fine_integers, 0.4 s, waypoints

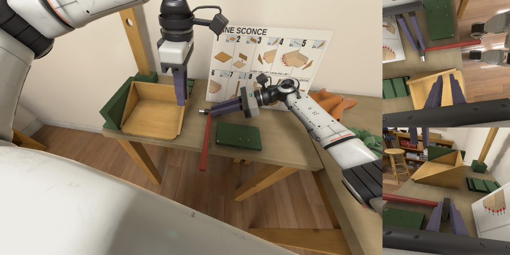R 547 70 25, -16 85 -50, 98 19 0, 21. L 431 162 153, 0 0 -100, -99 -17 0, 20. Base. Head 20 52. Camera 140 26 415, 58 21 -79, 34 -94 0
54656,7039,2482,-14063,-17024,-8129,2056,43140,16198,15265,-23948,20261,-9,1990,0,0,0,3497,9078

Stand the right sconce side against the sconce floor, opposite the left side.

54719,6714,2486,-14086,-16963,-8046,3058,43086,16191,15247,-23948,20263,-5,1990,28,-1,0,3478,9075
